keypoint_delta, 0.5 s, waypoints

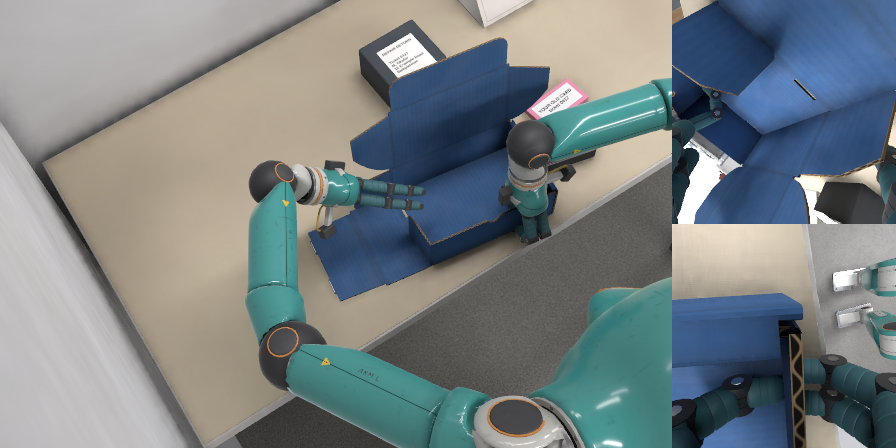R 186 1510 795, 2 100 -6, 39 -6 -92, 0, tips 0 -7 127, 12 8 129, -12 9 129. L -43 1435 832, 70 65 30, -68 49 54, 126, tips 0 75 146, 12 -74 146, -12 -73 147. Base. Camera 2315, -8 88 47, 100 9 0

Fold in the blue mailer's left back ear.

R501509500501501498501500498t500513491i500487494m500487493 L543498451495499503500498510t500500500i500500500m500500500 B500500500
